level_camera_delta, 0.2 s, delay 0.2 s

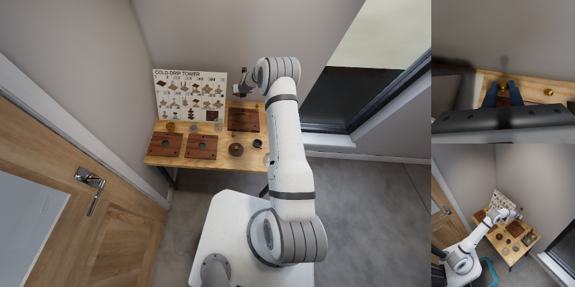R 144 721 803, -8 83 55, 99 0 15, 22. Camera 844, 0 85 52, 100 0 0

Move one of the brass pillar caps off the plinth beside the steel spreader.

R494452469500527500496
